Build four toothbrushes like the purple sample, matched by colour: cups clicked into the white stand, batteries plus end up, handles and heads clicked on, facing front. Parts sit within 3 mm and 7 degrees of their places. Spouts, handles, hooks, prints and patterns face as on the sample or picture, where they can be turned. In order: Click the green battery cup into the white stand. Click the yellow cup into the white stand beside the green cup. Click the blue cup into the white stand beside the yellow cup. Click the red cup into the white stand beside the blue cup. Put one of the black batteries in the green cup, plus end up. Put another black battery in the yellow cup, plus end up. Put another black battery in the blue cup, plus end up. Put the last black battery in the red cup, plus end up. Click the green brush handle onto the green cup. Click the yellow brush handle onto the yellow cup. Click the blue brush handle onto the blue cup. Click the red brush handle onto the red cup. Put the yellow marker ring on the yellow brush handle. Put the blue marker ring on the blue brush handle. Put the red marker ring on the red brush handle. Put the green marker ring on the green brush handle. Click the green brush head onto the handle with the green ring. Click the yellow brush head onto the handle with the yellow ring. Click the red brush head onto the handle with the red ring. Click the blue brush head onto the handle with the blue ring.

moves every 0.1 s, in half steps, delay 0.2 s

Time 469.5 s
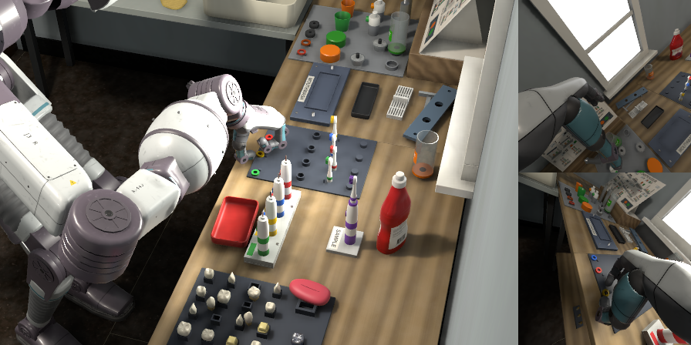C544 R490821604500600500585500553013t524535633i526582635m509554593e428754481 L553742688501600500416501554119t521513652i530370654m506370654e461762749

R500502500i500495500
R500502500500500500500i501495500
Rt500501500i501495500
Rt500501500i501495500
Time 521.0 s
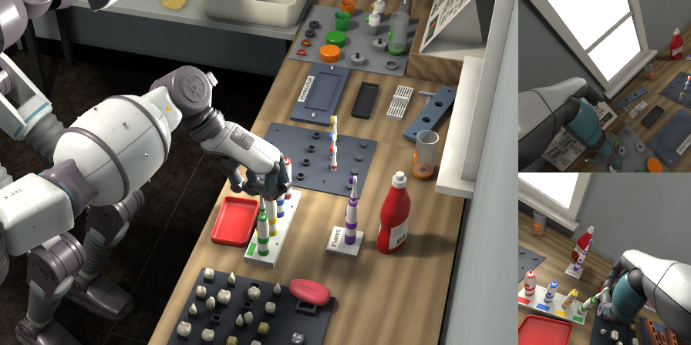C544 R490779529508600497592491461000t524542633i528570635m508556579e388726451 L553742688501600500416501554119t521513652i530370654m506370654e461762749

R502506499
R500510500
R500514500
R500514500
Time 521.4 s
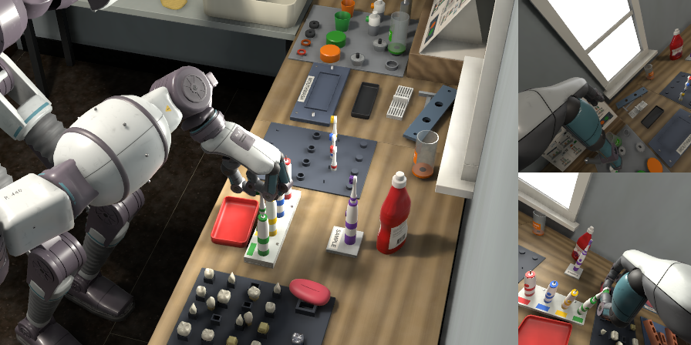C544 R490779529508600497592491461000t524542633i528570635m508556579e388727451 L553742688501600500416501554119t521513652i530370654m506370654e461762749

hold
R500508500
hold
hold
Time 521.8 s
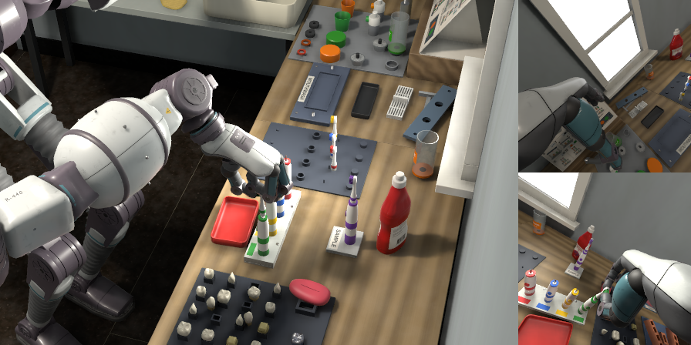C544 R490780529508600497592491461000t524542633i528570635m508556579e388727451 L553742688501600500416501554119t521513652i530370654m506370654e461762749

hold
R503508498502504503500
R503508498505510506500
R503508498505508506500
hold
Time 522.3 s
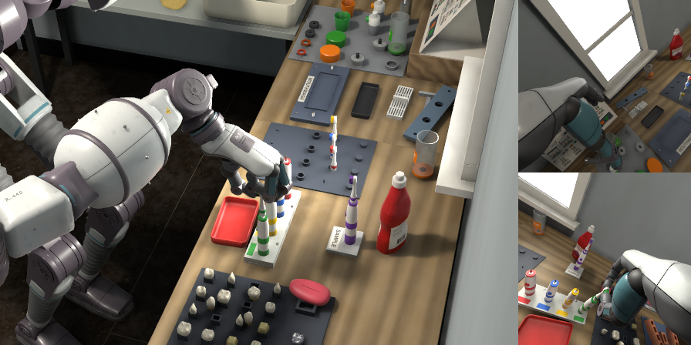C544 R490780529507600498591493459000t524542633i528570635m508556579e389728451 L553742688501600500416501554119t521513652i530370654m506370654e461762749

hold
hold
hold
R500500500
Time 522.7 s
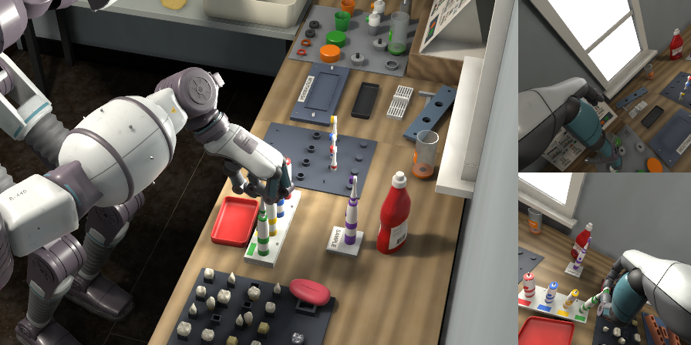C544 R490780529505600500590495457000t524542633i528570635m508556579e389728451 L553742688501600500416501554119t521513652i530370654m506370654e461762749

hold
R502502499
hold
hold
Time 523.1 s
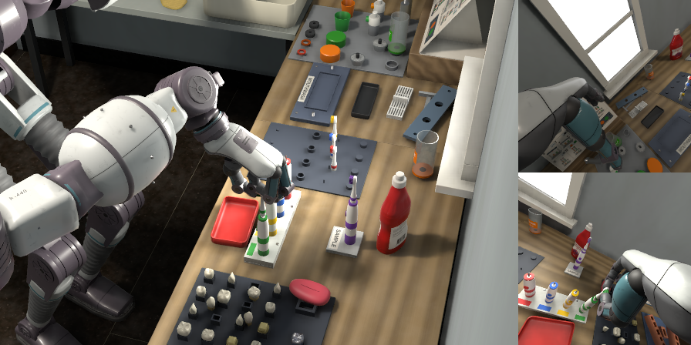C544 R491780529505600499590495457000t524542633i528570635m508556579e389727451 L553742688501600500416501554119t521513652i530370654m506370654e461762749

hold
R500500500
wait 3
R500502500t501505498i500495497
R500506497t500501500i500499500
R500508497t500499500i500501500
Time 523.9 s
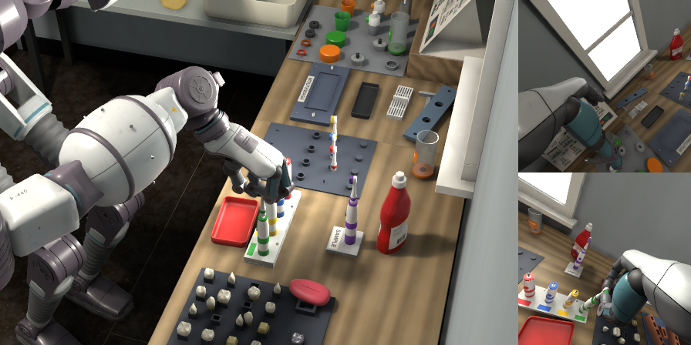C544 R491780529505600499590495457000t524542633i528570635m508556579e389727451 L553742688501600500416501554119t521513652i530370654m506370654e461762749

hold
Rt500499500i500501500
Rt500498500i500501500
Rt500495500i500504500
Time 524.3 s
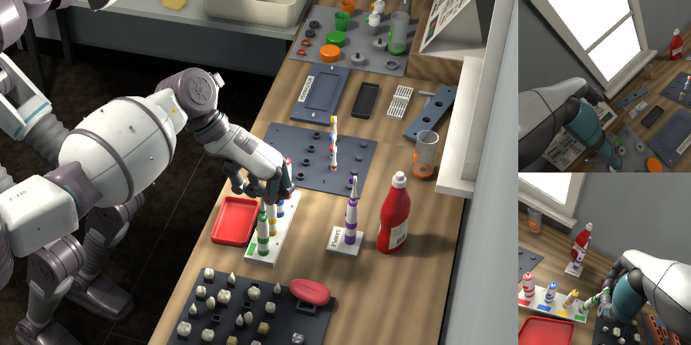C544 R491781529505600499590495457002t524541633i528571635m508556579e389728451 L553742688501600500416501554119t521513652i530370654m506370654e461762749

Rt501492501i499510500m500499506
Rt500494501i498509500m500500507
Rt500498500i498505500m500500507
R498496501t500502500m500500507
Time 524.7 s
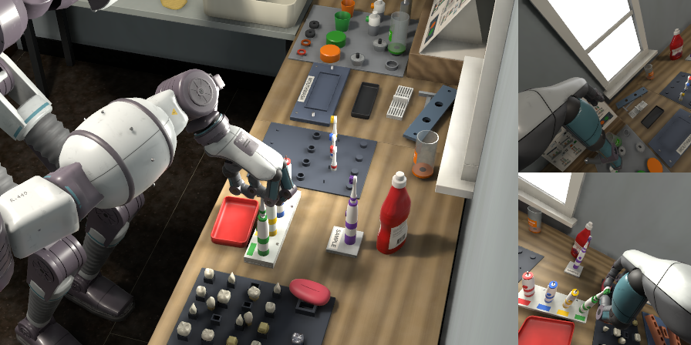C544 R491781529505600499590495457013t524534633i527580635m508555584e389728451 L553742688501600500416501554119t521513652i530370654m506370654e461762749

R500492503m500499506
R503488508500502503500m500499505
R504490515502502506500
R504494522500500507500
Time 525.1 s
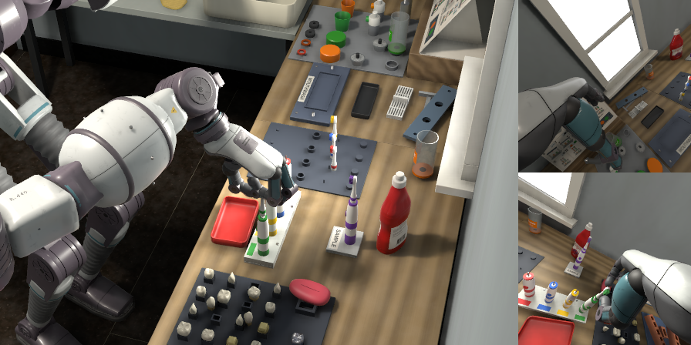C544 R491780529504600499590496457011t524536633i526581635m508554591e390727451 L553742687501600500416501554119t521513652i530370654m506370654e461762749

R501500524500498507500
R497500522501500504500
R492500516
R488500511501500502500
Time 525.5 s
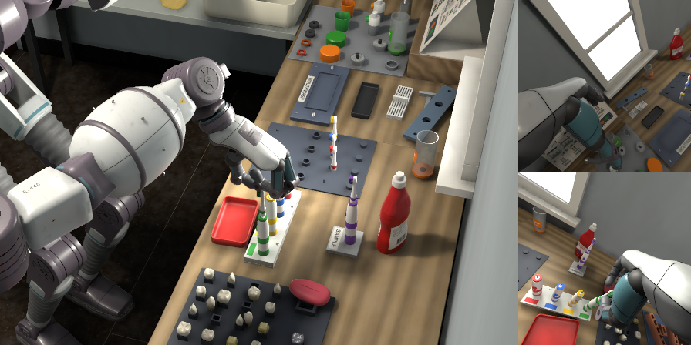C544 R491779534500600500590500457011t524536633i526581635m508554592e395727453 L553742688501600500416501554119t521513652i530370654m506370654e461762749

R488502507
R489506506e501494502
R494512505e500498500
R497514502
